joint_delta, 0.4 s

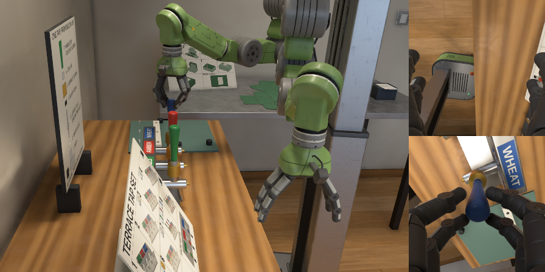R joints -38 -1 83 37 105 165 155, 435 87 249, -1 0 -100, 98 -20 -1, 21, tips 18 -19 147, 18 18 147, -18 18 147, -18 -18 146. L joints 85 -21 87 50 111 158 -147, 114 596 208, 0 0 -100, 99 13 0, 126, tips 18 74 147, 18 -74 147, -18 -74 147, -18 74 147. Torso joints 761. Base. Camera 278 1280 648, 4 -92 -39, -100 -6 4

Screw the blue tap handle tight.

R500487552438581412185499t500501500i500500500m500500500r500500500 L500500500500500500500500 B500500500
